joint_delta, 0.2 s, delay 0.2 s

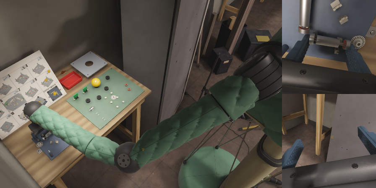R joints -44 21 -20 101 164 -29 -7, 243 -120 693, 80 58 -14, 59 -73 34, 110. L joints 26 50 -12 61 50 -89 -10, 736 808 893, 0 0 -100, -8 100 0, 72. Torso joints 891. Base. Camera -17 894 1983, 44 -45 -78, -69 -72 3

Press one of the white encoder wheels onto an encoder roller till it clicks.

R500500500500500499500500 L497500500508498499505490 B500500500
